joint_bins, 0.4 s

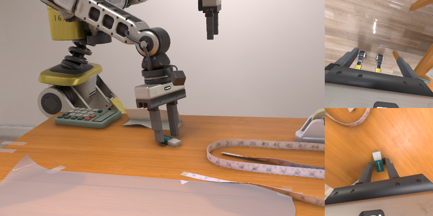R joints -58 111 26 69 112 -57 20, 433 -587 23, 11 -7 -99, -52 -85 0, 38. L joints 98 4 -85 73 96 -97 69, 465 -35 174, 0 0 -100, 0 -100 0, 110. Torso joints 299. Camera 661 -1431 357, -26 92 -30, 97 25 -6

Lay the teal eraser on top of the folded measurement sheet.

125 133 121 125 138 135 125 0 128 128 128 128 128 128 128 255 128
